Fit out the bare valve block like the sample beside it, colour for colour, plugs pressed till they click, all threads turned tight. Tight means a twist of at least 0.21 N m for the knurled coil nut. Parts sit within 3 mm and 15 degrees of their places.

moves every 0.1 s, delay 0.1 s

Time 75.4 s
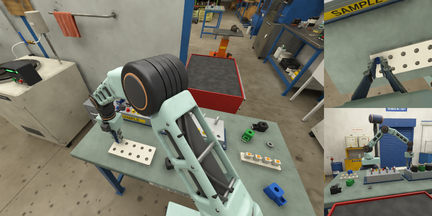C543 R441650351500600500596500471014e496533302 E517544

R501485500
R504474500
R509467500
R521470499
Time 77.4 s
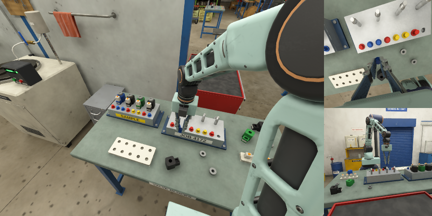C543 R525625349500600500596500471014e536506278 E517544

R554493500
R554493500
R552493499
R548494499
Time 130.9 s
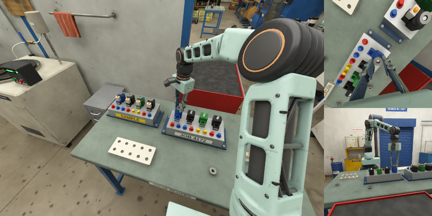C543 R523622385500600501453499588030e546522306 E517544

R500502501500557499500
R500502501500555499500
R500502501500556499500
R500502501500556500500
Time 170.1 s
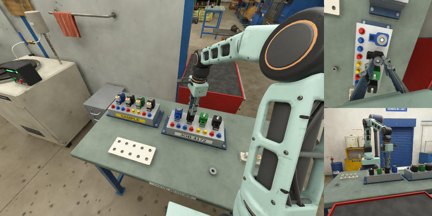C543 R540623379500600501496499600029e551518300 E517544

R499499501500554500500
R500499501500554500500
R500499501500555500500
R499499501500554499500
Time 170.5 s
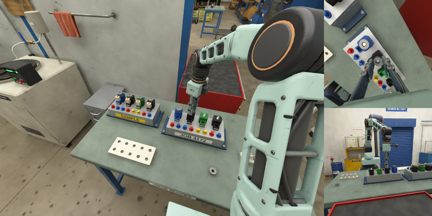C543 R540623379500600500571500570029e546517300 E517544

R499499501500554499500
R500499501500554500500
R500499501501555500500
R500499501501554499500
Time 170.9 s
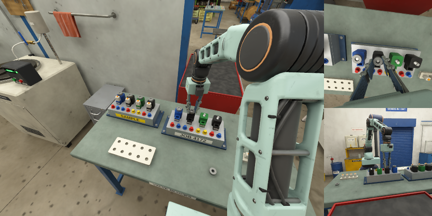C543 R540623379500600499600500496029e541517300 E517544

R500499501500554499500
R500498501500555499500
R500498501500554499500
R500498501501555499500
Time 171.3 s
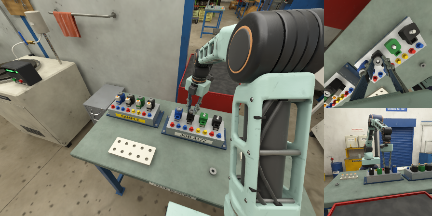C543 R540623379499600499572500431029e536517300 E517544

R500498501501554499500
R500498501500554499500
R500498501500555500500
R499498501501554499500
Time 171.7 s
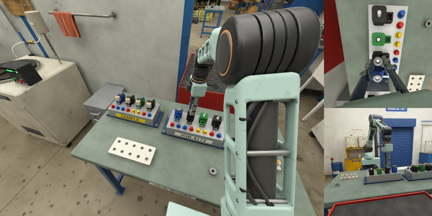C543 R540624379499600499488499401029e531518300 E517544

R499498501501555499500
R499497501500553500500
R499497501500542500500
R499497501501527500500
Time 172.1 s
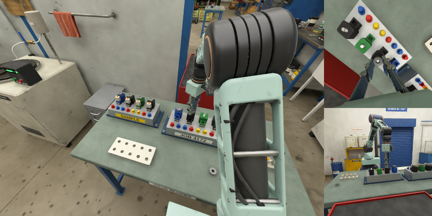C543 R540624379499600500419499441029e526518300 E517544

R499497501501514500500
hold
R499497501500501500500
hold
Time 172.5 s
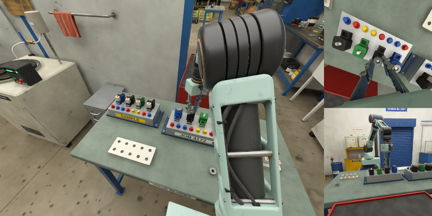C543 R540624379500600500407500464029e524519300 E517544

hold
R500500500500500500500
hold
hold
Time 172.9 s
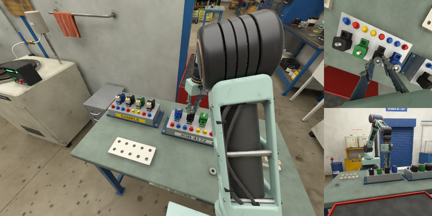C543 R540624379500600500406500465029e524519301 E517544

hold
R500500500500500500512
R499499500500499500500
R499498500
R500499500501499500500
R500500500
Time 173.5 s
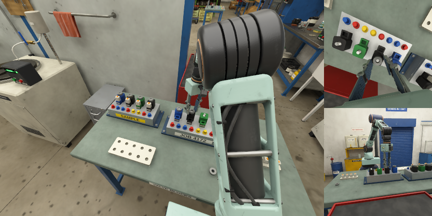C543 R540623379500600500407500464041e524519301 E517544

R500500500500486500500
R500500500499464500500
R500500500499449500500
R501500500500446500500
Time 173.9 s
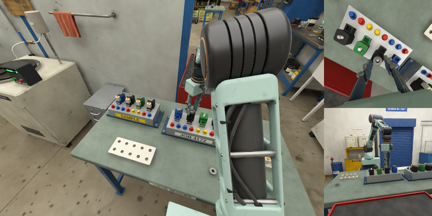C543 R540623379500600500419500442041e526518300 E517544

R500500500500445501500
R500500499500445501500
R500500500500445501500
R500500500500445500500
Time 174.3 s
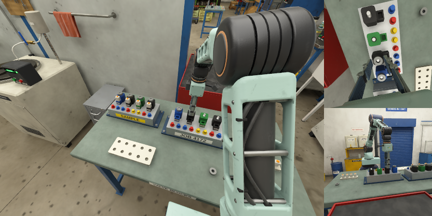C543 R540623379499600500488500401041e531517300 E517544

R501500500500445500500
R500500500499446500500
R500500500499446500500
R500501500500445501500
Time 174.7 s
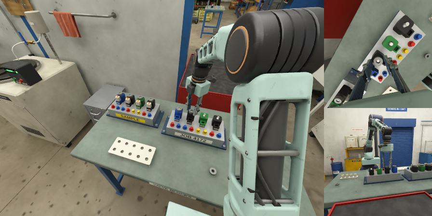C543 R540623379500600500564500423041e536517300 E517544

R500501499500446501500
R501500499500446500500
R500500500500446500500
R500500500500445501500
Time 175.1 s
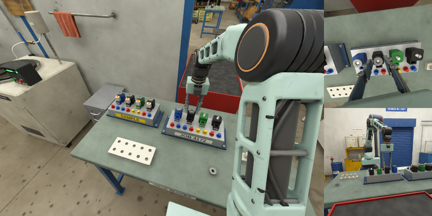C543 R540623379500600500600500495041e541517300 E517544

R500500500499445501500
R500500500500447500500
R500500501500446500500
R500500500500446500500
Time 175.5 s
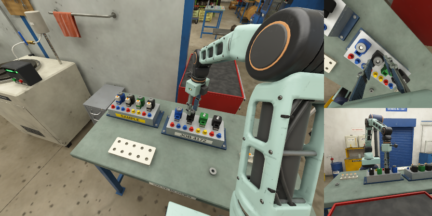C543 R540623379500600500571500570041e546517300 E517544

R500500500500445501500
R500500499500445501500
R501500500500445500500
R500501500500445500500
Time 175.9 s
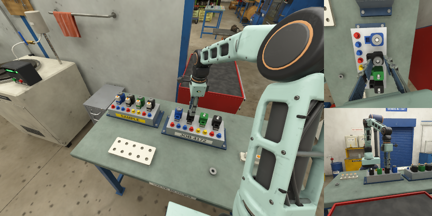C543 R540623379500600500497500600041e552518300 E517544

R500501500500446501500
R500500500500447501500
R500500500500455500500
R500500500500469500484
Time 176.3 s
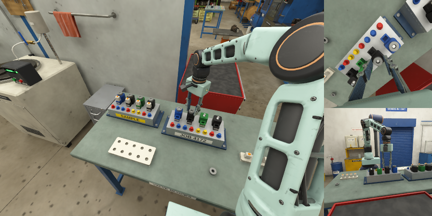C543 R540623379500600501425500566041e558520300 E517544

R500500500500483500500
R500500500
hold
hold
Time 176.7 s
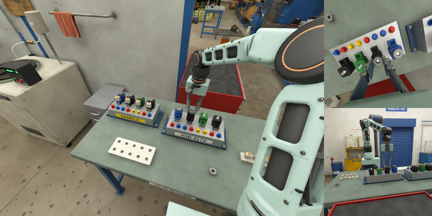C543 R540623379500600501408500540029e560520300 E517544

R500500500500514500500
R500500500500536500500
R500500500500550500500
R500500500500555499500
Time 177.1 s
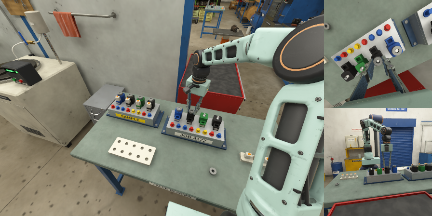C543 R540623379500600501416500554029e558520300 E517544

R500500500500555499500
R500500500500554499500
R500500500500555499500
R500500500500554499500
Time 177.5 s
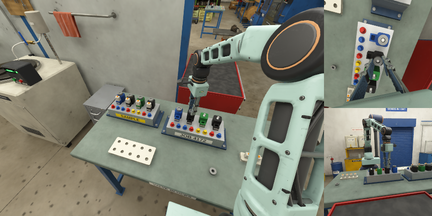C543 R540623379500600501482499598029e552518300 E517544

R500500501500554500500
R500500501500554500500
R499499501500555499500
R499499501500554499500
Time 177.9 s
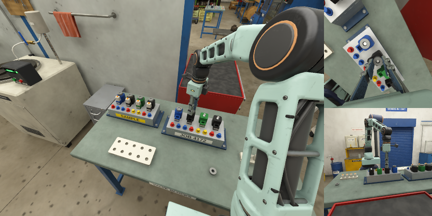C543 R540623379500600500568500573029e547517300 E517544

R500499501500554500500
R500499501500555500500
R500499501500555499500
R500499501501554499500
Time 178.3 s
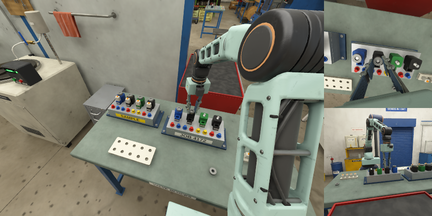C543 R540623379500600499600500500029e542517300 E517544

R500499501501555499500
R500499501500554499500
R500498501500554499500
R500498501500555499500
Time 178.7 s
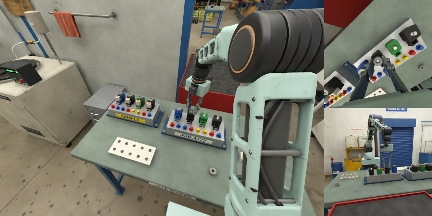C543 R540624379499600499575500434029e537517300 E517544

R500498501500554499500
R499498501500555499500
R499498501501553499500
R499498501501554499500
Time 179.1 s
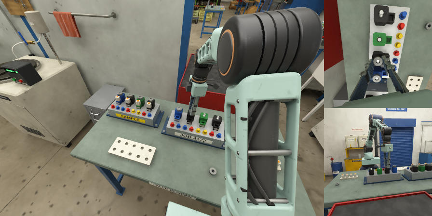C543 R540624379499600499493499400029e532518300 E517544

R499498501501554500500
R499498501500554500500
R499497501500545500500
R499497501500530499500
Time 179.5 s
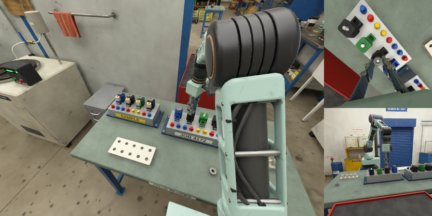C543 R540624379499600500422499438029e526518301 E517544

R499497501501517499500
R499497501501506500500
hold
hold
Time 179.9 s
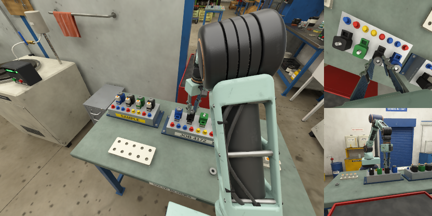C543 R540624379500600500407500464029e524519300 E517544

R500500500500500500500
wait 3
R500500500500499500512
R499499500
R499498501
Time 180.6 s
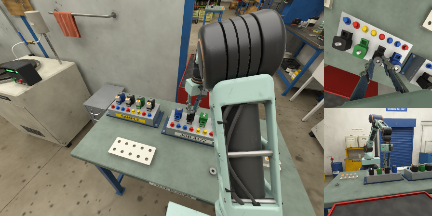C543 R540624379500600500407500464029e524519301 E517544

hold
R500500500500497500500
R500500499500479501500
R500500500500458501500
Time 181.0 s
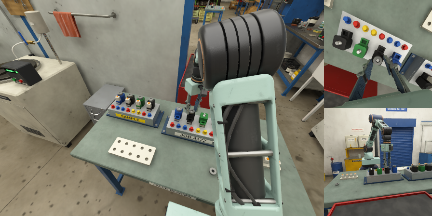C543 R540623379500600500408500462041e524519300 E517544

R501500500500447500500
R500500500500446500500
R500500499500445501500
R501500500500445501500
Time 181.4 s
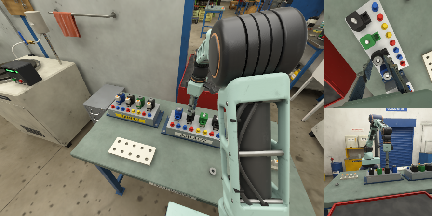C543 R540623379500600500456500410041e529518300 E517544

R501500500500444500500
R500500500500445500500
R500500500499446500500
R500500500499445500500
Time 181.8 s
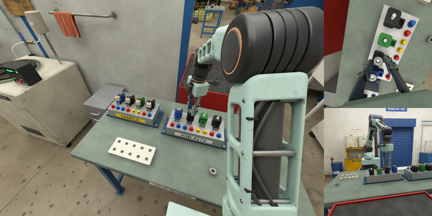C543 R540623379500600500527500404041e535517300 E517544

R500501500500444501500
R500500499500445501500
R501500500500445500500
R500500500500446500500
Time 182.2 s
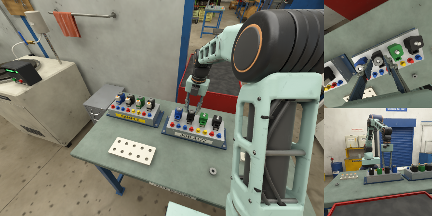C543 R540623379500600500594500465041e540517300 E517544

R500500500500454501500
R501500500500466501484
R500500500500481500500
hold
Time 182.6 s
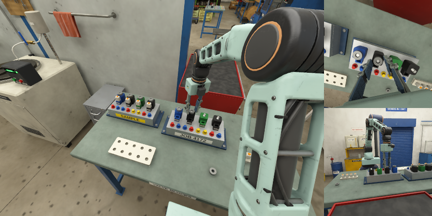C543 R540623379500600500595500531040e544517300 E517544

R500500500
R500500500500503500500
R500500500500521500500
R500500500500543500500
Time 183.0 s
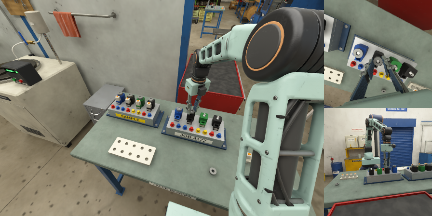C543 R540623379500600500593500536029e544517300 E517544

R500500500500553500500
R500500500500555499500
R499500500500554499500
R499500500500555499500
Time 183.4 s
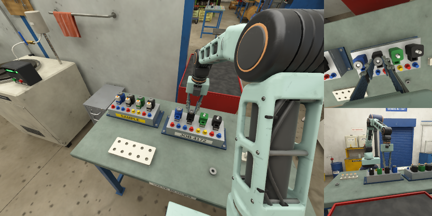C543 R540623379500600500594500465029e540517300 E517544

R499499500500556500500
R499499500500556500500
R499499501500555500500
R499499501500555499500
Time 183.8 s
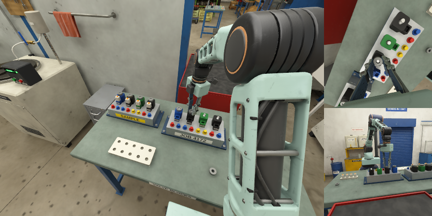C543 R540623379499600500537500407029e535517300 E517544

R499499501500555499500
R499499501500556500500
R499499501501555500500
R499498501501553500500
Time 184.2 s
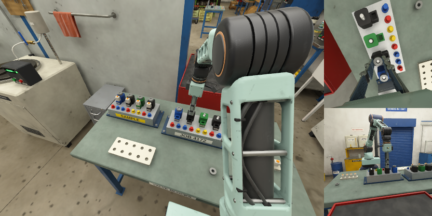C543 R540624379499600500455499411029e530518300 E517544

R501500499500485500500
R501501499
hold
hold
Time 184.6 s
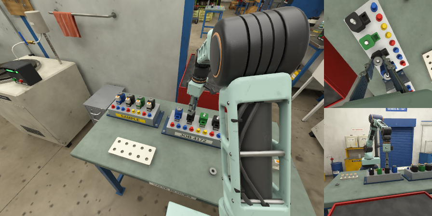C543 R540624379499600500448500414030e529518300 E517544

hold
R500501500500502500490
R500501500500504500500
R500501500500504500500
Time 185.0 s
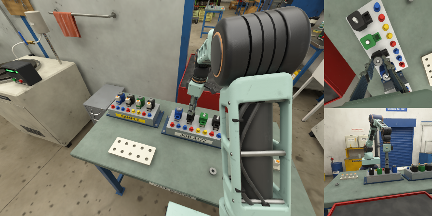C543 R540624379499600500450500414029e529518300 E517544

hold
hold
hold
hold
R500501500499502500512
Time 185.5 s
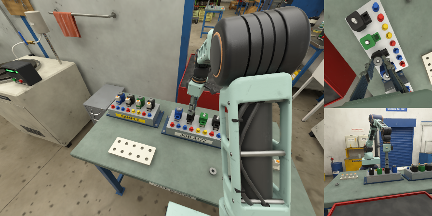C543 R540624379499600500448500415029e529518300 E517544

hold
hold
hold
R500495500
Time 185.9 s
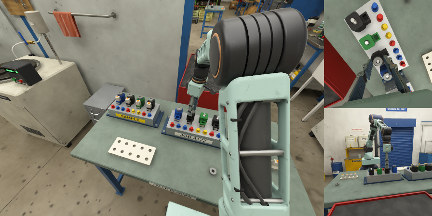C543 R540624379499600499447499415041e529518301 E517544

R500489500
R501481500501499500500
R503472499500498500500
R511471496500495500507
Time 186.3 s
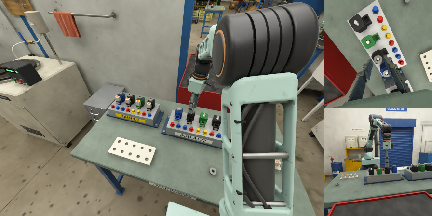C543 R541618379499600500447500415041e530517299 E517544

R522478494500491500500
R531489491500485500500
R539499489500479500500
R544506487499475500500
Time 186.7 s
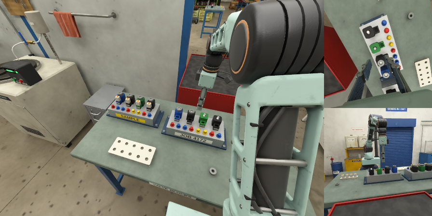C543 R551610376499600500463500407048e534514294 E517544

R549508486499473500500
R550508485500472500500
R551507485500472500500
R550507485500472500500
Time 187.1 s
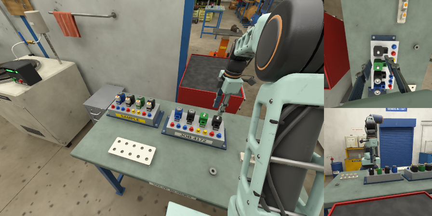C543 R572613369499600500503500400048e542513293 E517544

R551508485500471500500
R550508485500471500500
R550508485500471500500
R551508485500471499500
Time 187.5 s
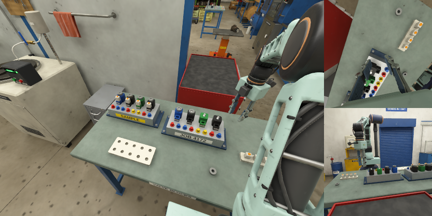C543 R594616362499600499545500411048e552514293 E517544

R551508485500471499500
R550507485500471500500
R551508485500471500500
R551509485501472500500
